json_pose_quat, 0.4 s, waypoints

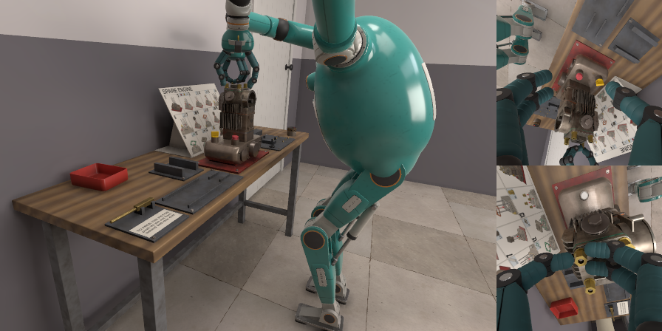R 466 75 976, 0 0 -100, -98 22 0, 11, tips 0 -15 130, 12 14 130, -12 14 130. L 327 326 1002, 11 -24 -97, 91 42 0, 63, tips 0 41 145, 12 -39 147, -12 -39 147. Base. Camera -89 1158 1063, 38 -86 -33, -91 -42 4
{"right": {"position": [0.466, 0.075, 0.976], "rotation": [0.001, -0.625, 0.780, 0.000], "gripper": 0.011, "thumb": [0.000, -0.015, 0.130], "index": [0.012, 0.014, 0.130], "middle": [-0.012, 0.014, 0.130]}, "left": {"position": [0.327, 0.326, 1.002], "rotation": [0.111, 0.534, 0.835, -0.070], "gripper": 0.063, "thumb": [0.000, 0.041, 0.145], "index": [0.012, -0.039, 0.147], "middle": [-0.012, -0.039, 0.147]}, "base": [0.000, 0.000, 0.000]}

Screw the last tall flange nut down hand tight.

{"right": {"position": [0.470, 0.077, 0.976], "rotation": [0.000, -0.911, 0.413, 0.001], "thumb": [0.000, -0.014, 0.130], "index": [0.012, 0.013, 0.131], "middle": [-0.012, 0.013, 0.130]}, "left": {"position": [0.327, 0.326, 1.003], "index": [0.012, -0.040, 0.147]}}
